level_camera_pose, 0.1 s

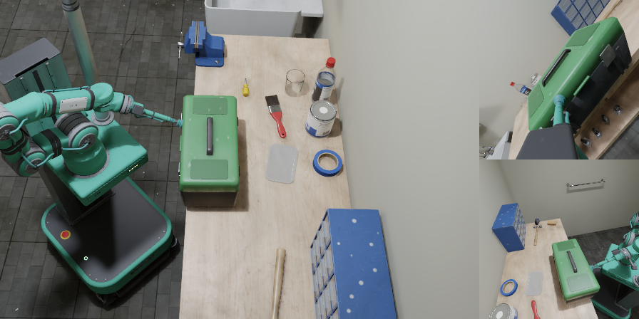R -125 1480 1104, 91 42 -2, -30 62 -73, 40. Camera 1641, 5 84 54, 100 -6 0
R469870526591542498470562427040

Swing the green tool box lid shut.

R468867525589546497466560428040
